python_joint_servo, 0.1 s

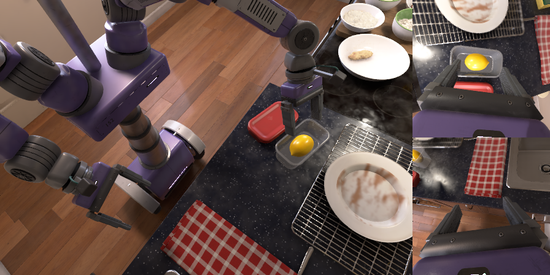R joints 12 13 -12 136 121 17 16, 442 -255 140, 65 21 -73, 30 -95 -1, 94. L joints -22 60 -51 72 62 47 117, 666 172 126, 44 -28 -86, -35 -93 13, 90. Torso joints 338. Camera 698 -237 685, -35 35 -87, 80 59 -9
right.servo_j([0.211, 0.230, -0.205, 2.378, 2.105, 0.297, 0.286])
right.gripper.move(0.094)
left.servo_j([-0.376, 1.043, -0.892, 1.256, 1.083, 0.816, 2.048])
left.gripper.move(0.090)
torso.move(0.338)

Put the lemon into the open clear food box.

right.servo_j([0.212, 0.230, -0.204, 2.378, 2.103, 0.297, 0.287])
left.servo_j([-0.413, 0.975, -0.925, 1.296, 1.038, 0.851, 2.066])
left.gripper.move(0.092)
